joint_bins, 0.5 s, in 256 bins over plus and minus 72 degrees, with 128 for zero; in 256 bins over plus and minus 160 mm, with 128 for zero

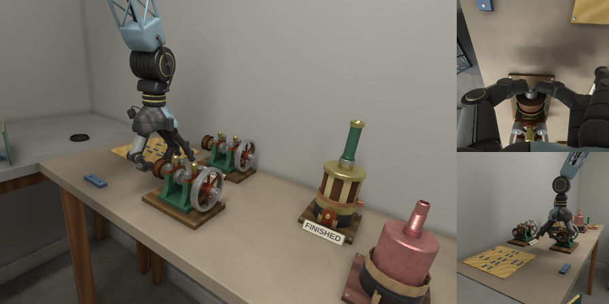R joints 4 32 0 122 -3 26 11, 602 -37 933, -1 -2 -100, 98 -20 0, 13, tips 0 -21 157, 30 114 165, 0 15 159, -30 114 165. Torso joints 567. Base. Camera 68 -464 1253, 87 35 -36, 40 -91 9

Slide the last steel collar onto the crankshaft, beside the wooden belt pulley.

126 118 128 127 129 139 129 37 128 124 128 128 135 122 128 133 129 128 135 122 128 128 128 128
